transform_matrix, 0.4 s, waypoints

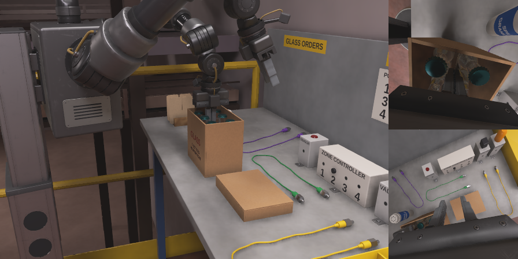R 495 -333 321, 41 -13 -90, -31 -95 0, 35. L 451 -88 125, 1 0 -100, 99 -16 1, 2. Base. Camera -98 -1064 504, 42 84 -33, 89 -45 0
right matrix: 0.859 -0.314 0.405 0.495 -0.285 -0.949 -0.133 -0.333 0.426 -0.001 -0.905 0.321; gripper: 0.035
left matrix: 0.160 0.987 0.007 0.451 0.987 -0.160 -0.004 -0.088 -0.002 0.008 -1.000 0.125; gripper: 0.002
base: 0.000 0.000 0.000

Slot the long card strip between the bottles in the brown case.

right matrix: 0.859 -0.314 0.405 0.495 -0.285 -0.949 -0.133 -0.332 0.426 -0.001 -0.905 0.321
left matrix: 0.160 0.987 0.009 0.452 0.987 -0.160 -0.004 -0.088 -0.003 0.009 -1.000 0.120; gripper: 0.017
